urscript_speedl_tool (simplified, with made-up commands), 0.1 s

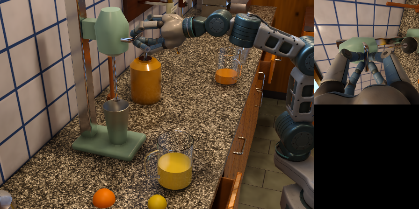R -62 393 1157, -91 26 32, -6 68 -73, 19, tips 0 -19 156, 19 0 156, 0 19 156, -19 0 156. Camera 834, 0 48 88, 100 1 0

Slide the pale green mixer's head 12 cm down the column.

speedl(in_tool([0.018, 0.017, 0.006, 0.00, 0.00, 0.00]), a=5)
rq_move(248)
set_thumb([0.000, 0.000, 0.000])
set_index([0.000, 0.000, 0.000])
set_middle([0.000, 0.000, 0.000])
set_ring([0.000, 0.000, 0.000])
